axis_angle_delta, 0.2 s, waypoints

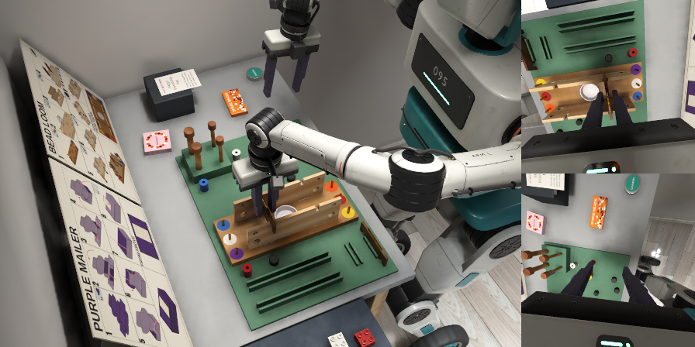R 363 -302 154, 15 2 -99, -99 -6 -15, 70. L 514 0 101, 0 0 -100, 100 7 0, 22. Base. Camera 758 681 1114, -20 -60 -78, -95 32 0

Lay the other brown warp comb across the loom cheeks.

right position: 0.0 0.0 0.0
left position: 0.0 0.0 1.3; rotation: 0.23 -0.41 -0.88 0.1
base: 0.0 0.0 0.0
